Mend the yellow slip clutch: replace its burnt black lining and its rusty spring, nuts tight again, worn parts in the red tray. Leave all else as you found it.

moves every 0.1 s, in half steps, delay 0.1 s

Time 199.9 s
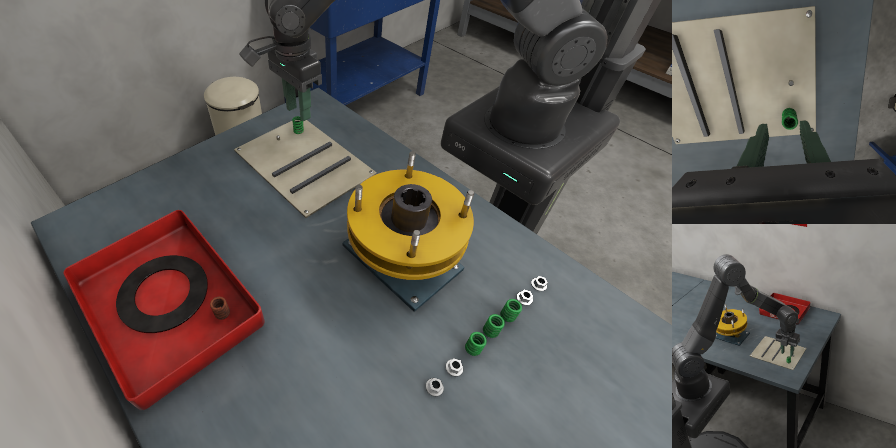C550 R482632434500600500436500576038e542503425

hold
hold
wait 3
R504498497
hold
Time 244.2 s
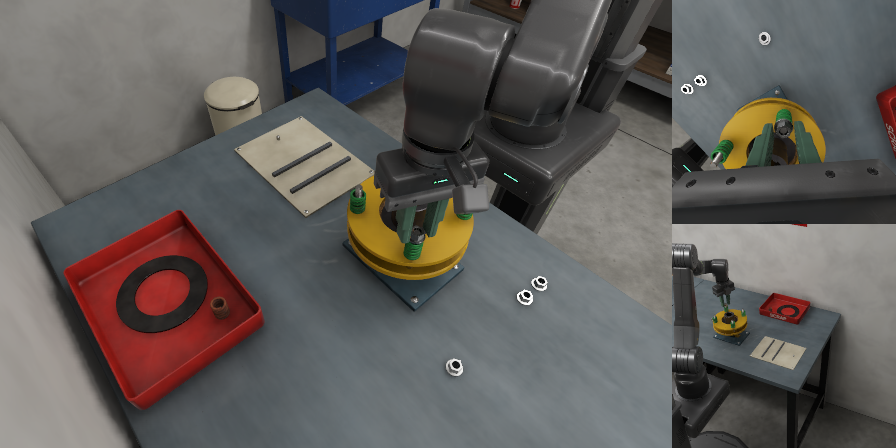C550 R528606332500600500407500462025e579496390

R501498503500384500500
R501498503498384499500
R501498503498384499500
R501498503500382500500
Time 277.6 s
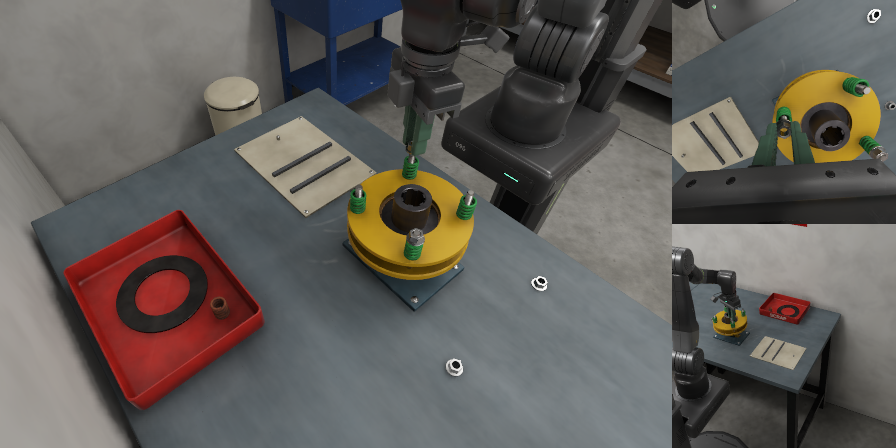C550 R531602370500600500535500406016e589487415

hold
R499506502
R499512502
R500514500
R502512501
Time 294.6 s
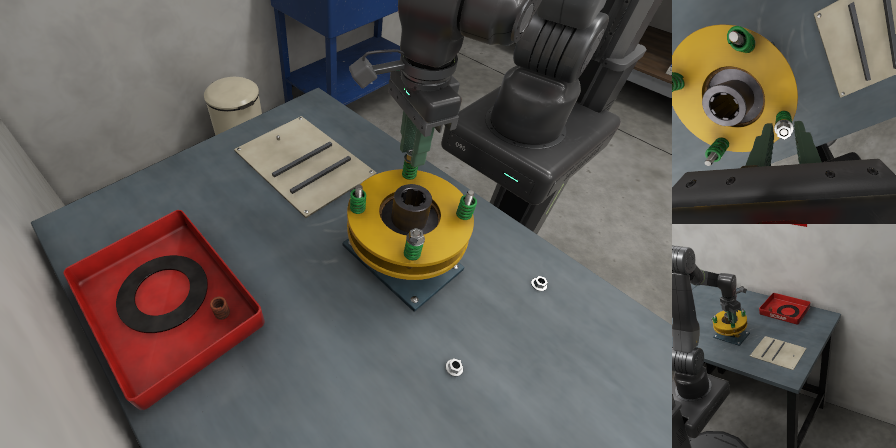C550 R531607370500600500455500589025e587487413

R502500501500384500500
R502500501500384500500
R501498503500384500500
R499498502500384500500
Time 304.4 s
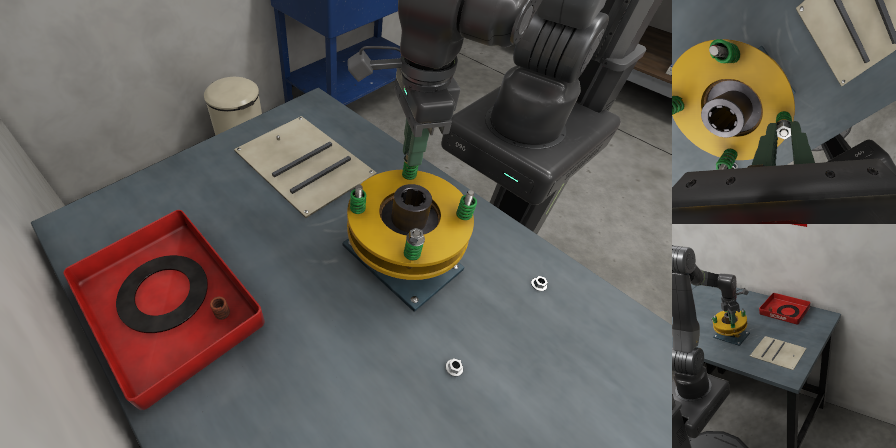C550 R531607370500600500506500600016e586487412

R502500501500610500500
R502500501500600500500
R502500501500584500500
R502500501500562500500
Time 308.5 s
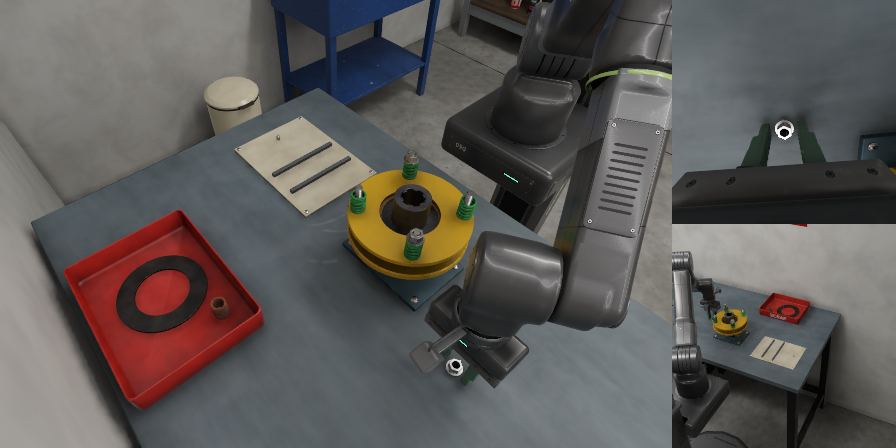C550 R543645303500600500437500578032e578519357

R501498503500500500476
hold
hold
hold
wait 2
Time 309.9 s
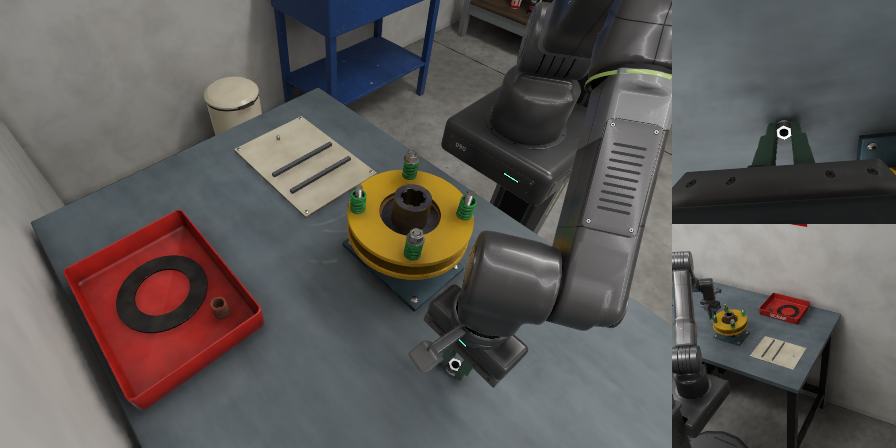C550 R543645304500600500437500578016e578519357

R500450504500474500500
R497424507500446500500
R494408513500420500500
R488400521500408500500
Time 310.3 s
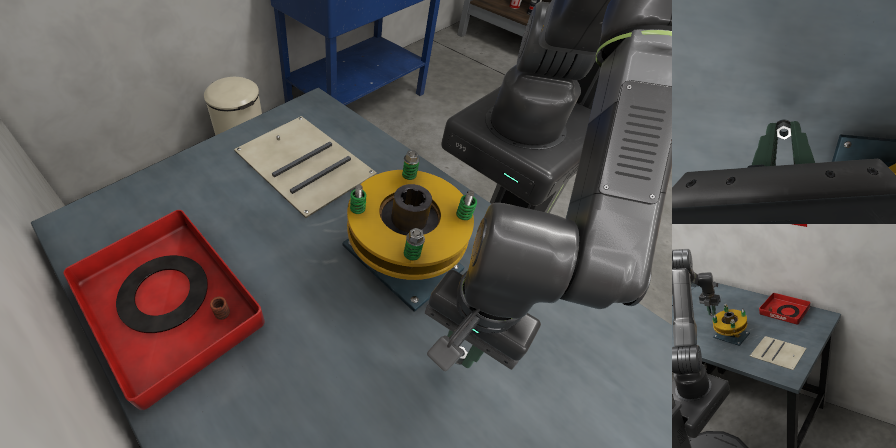C550 R543633304500600500417500556016e579514362

R482400529500404500500
R475406539500402500500
R467416551500402500500
R459428563500404500500
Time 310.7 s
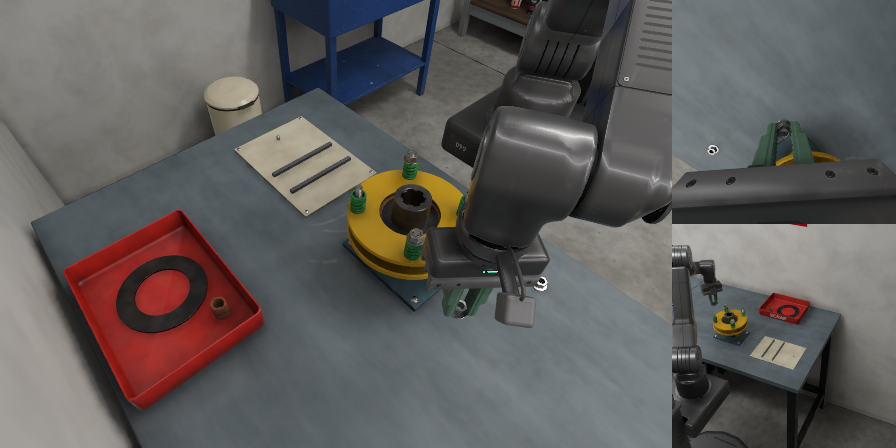C550 R538612311500600500401500487016e581504375

R453440571500404500500
R448454577502402501500
R446468583502402501500
R442482585500402500500
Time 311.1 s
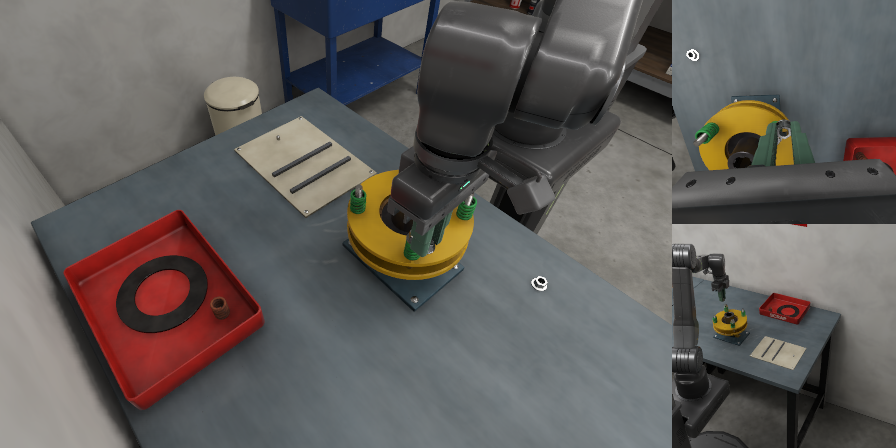C550 R526600329500600500441500419016e579496390

R441492587500402500500
R444502586500404500500
R446510581499408502500
R459512564501426503500
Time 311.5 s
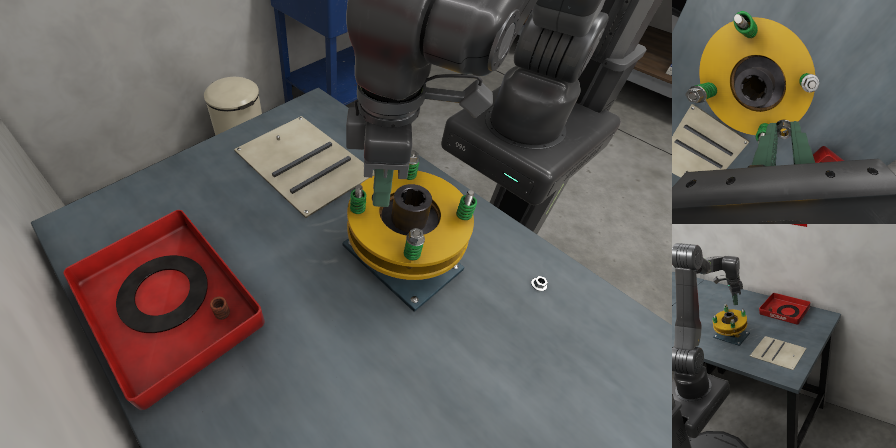C550 R514600347501600499508499400016e575494398

R472508544502448501500
R487504523500474500500
R497502507500492500500
hold
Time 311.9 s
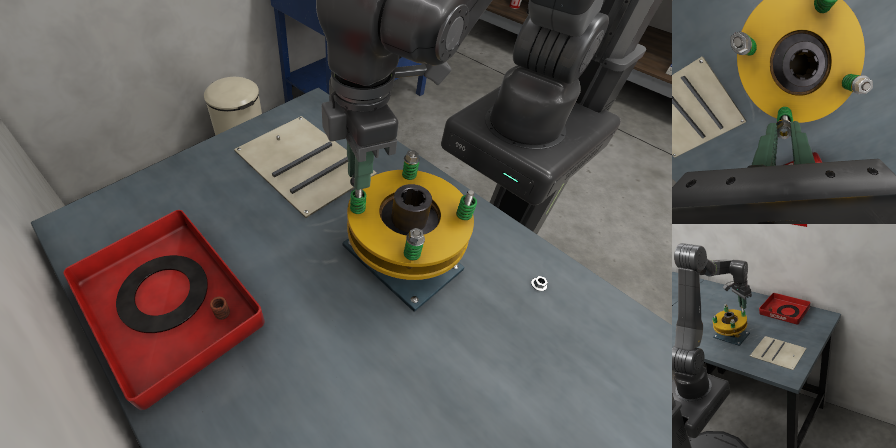C550 R510602353501600500531499405016e573494399

R502498501
hold
hold
R502504501
R503510499
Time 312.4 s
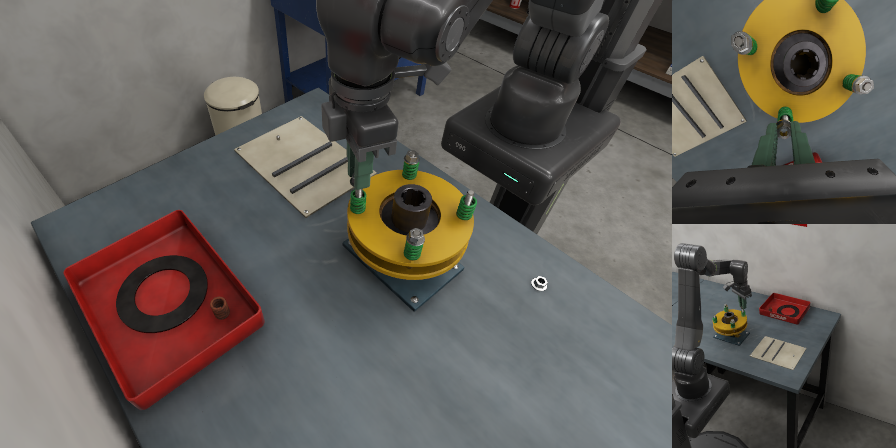C550 R510602353500600500531500405016e573494399

R503514499
R502514501
R501510503
R501508503
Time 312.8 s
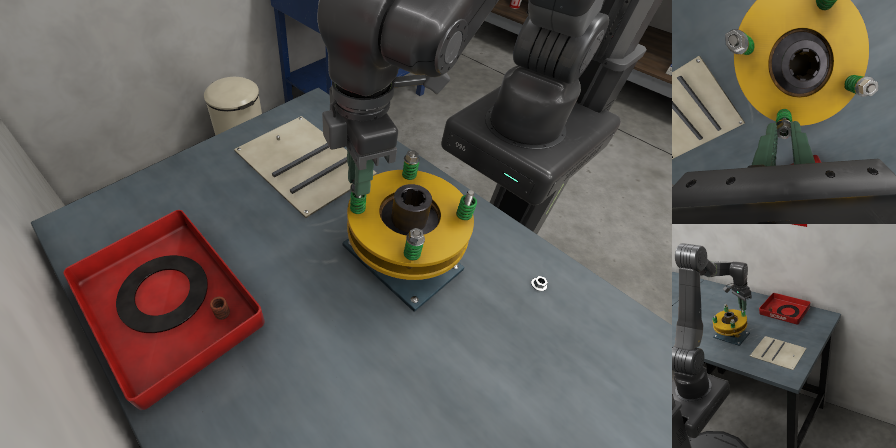C550 R510605353500600500531500405016e572495398

hold
R501500503
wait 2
R501500503500548500500
R501500503500596500500
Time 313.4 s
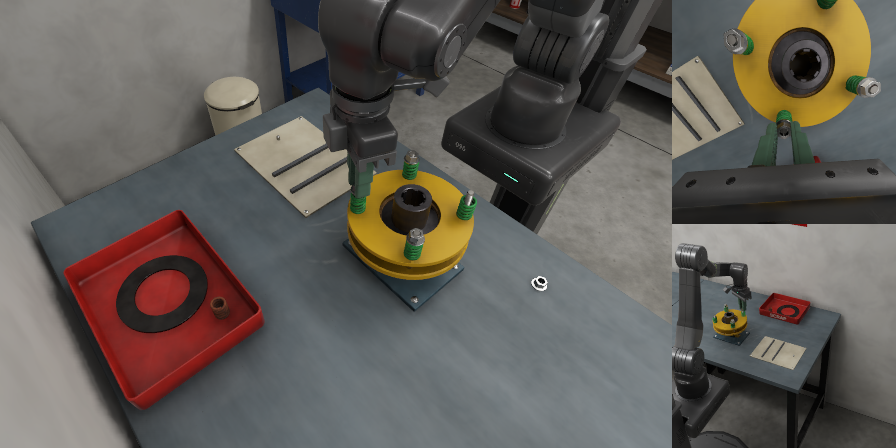C550 R510606353500600500531500405016e572495398

R501500503500614500500
R501500503500616500500
R501500503502618501500
R501500503502618501500
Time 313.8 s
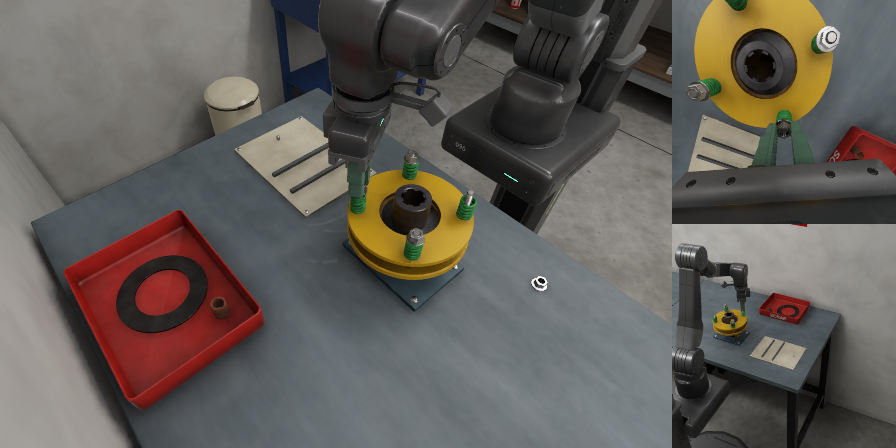C550 R510606353500600499455500410016e572495398

R501500503500616500500
R501500503500616500500
R501500503500618500500
R501500503500618500500
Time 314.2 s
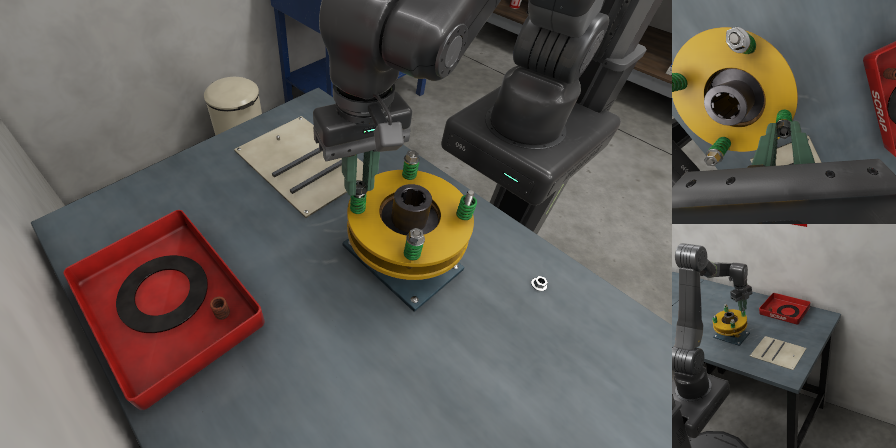C550 R510606353500600500403500477016e572495398

R501500503500616500500
R501500503500616500500
R501500503500616500500
R501500503500618500500
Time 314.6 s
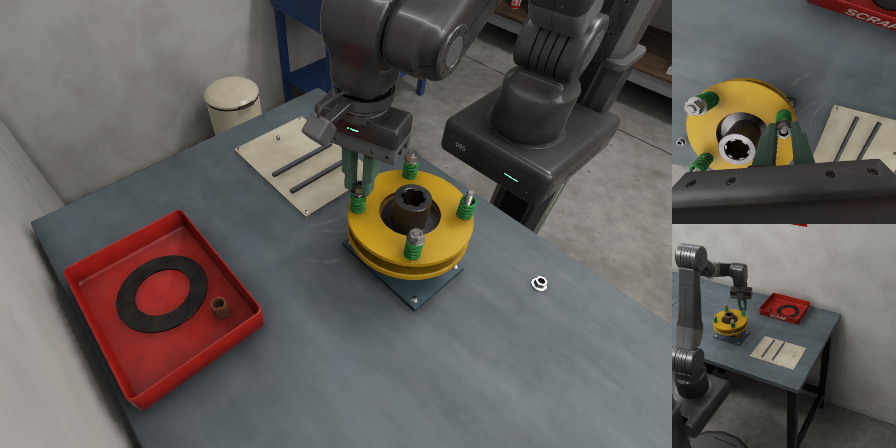C550 R510606353500600500420500559016e572495398

R501500503500618500500
R501500503500616500500
R501500503500616500500
R501500503500618500500
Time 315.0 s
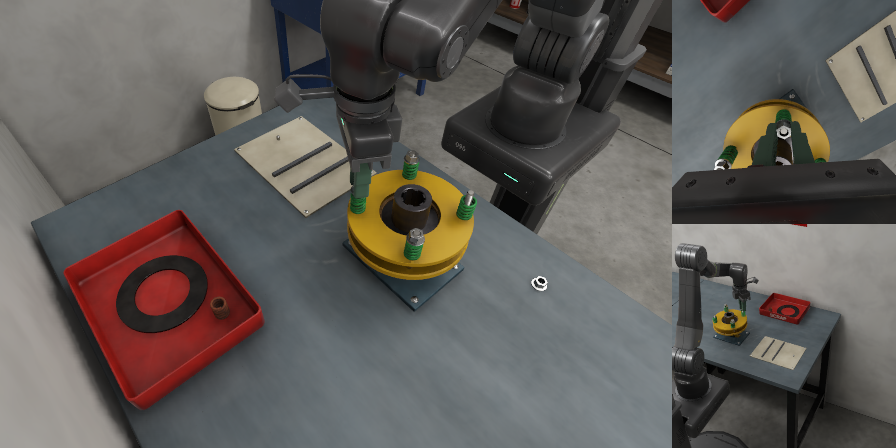C550 R510606353500600500505500600016e572495398

R501500503500618500500
R501500503500616500500
R501500503500616500500
R501498503500618500500
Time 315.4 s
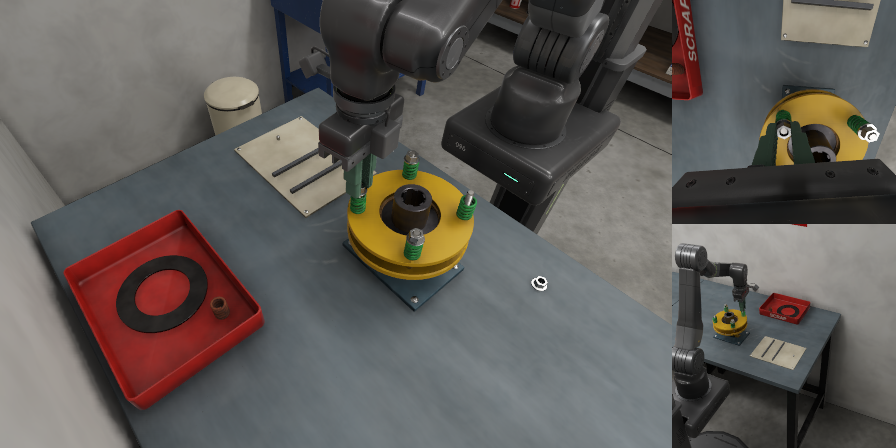C550 R510606353500600500573500569016e572495398

R501498503500618500500
R501498503500608500510
R501498503500568500509
hold
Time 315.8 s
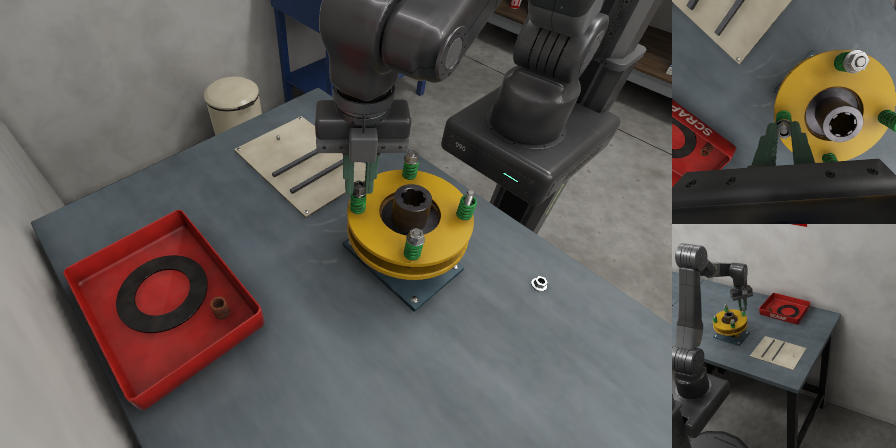C550 R510606353500600500600500491016e572495398

R501498503500504500500
R502498501500492500500
R502498501500452500500
R502498501500408500500
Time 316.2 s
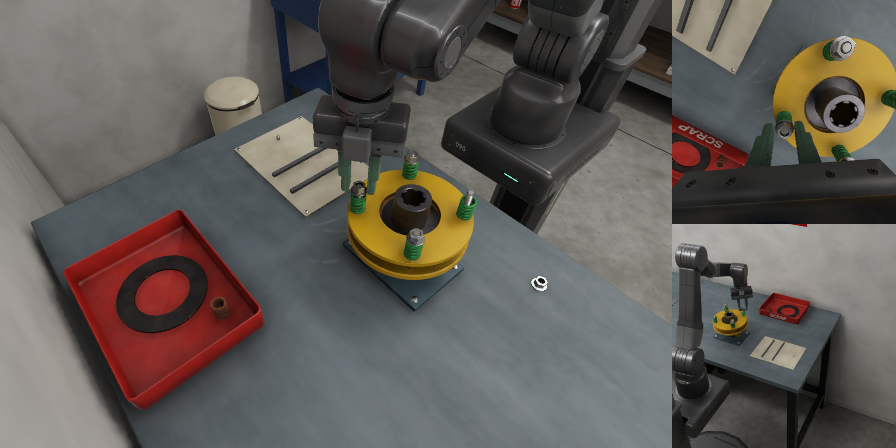C550 R510606353500600500598500482025e572495398

R501498503500386500500
R501500503500384500500
R501500503498384499500
R502498501500382500500
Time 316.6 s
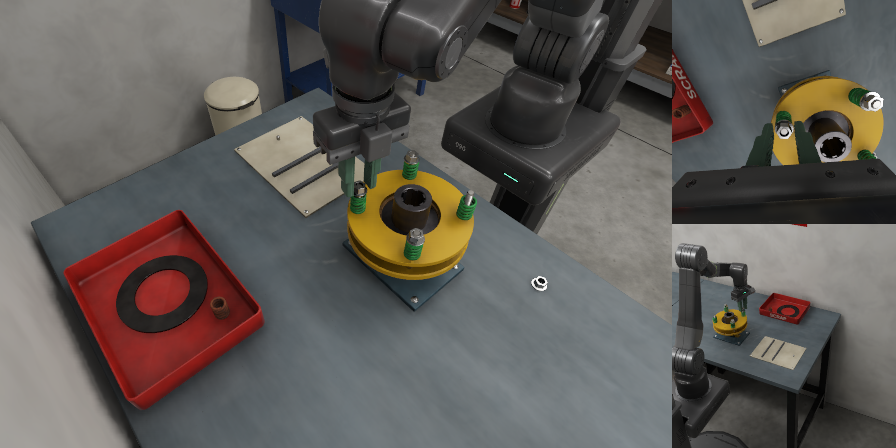C550 R510606353500600500577500564025e572495398

R502498501500382500500
R502498501500384500500
R501498503500384500500
R501498503500384500500
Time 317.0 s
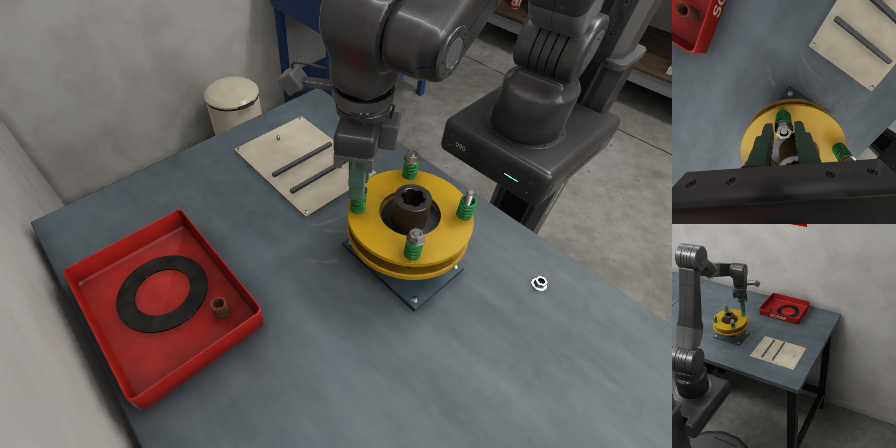C550 R510606353500600500512500599025e572495398

R502500501500384500500
R502500501500382500500
R502498501500382500500
R501498503500384500500
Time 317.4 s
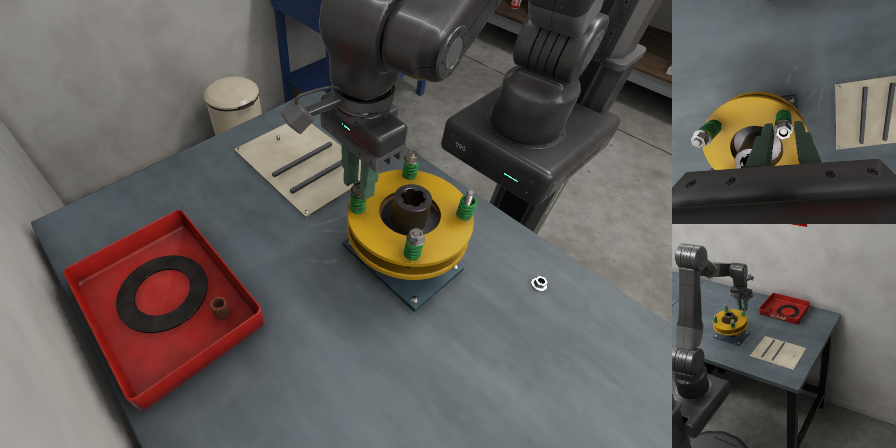C550 R510606353500600500424500565025e572495398

R501498503500384500500
R501498503500384500500
R502498501500382500500
R502500501500382500500
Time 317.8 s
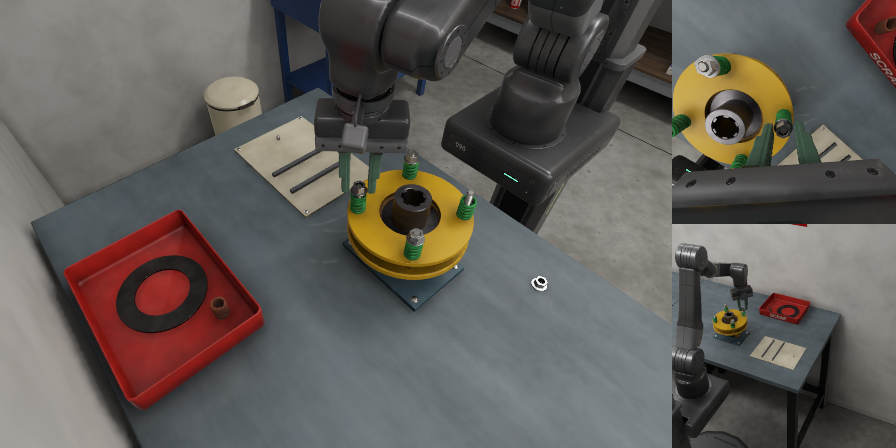C550 R510606353500600500400500494025e572495398

R502500501500384500500
R502498501500384500500
R501498503500384500500
R501498503500382500500
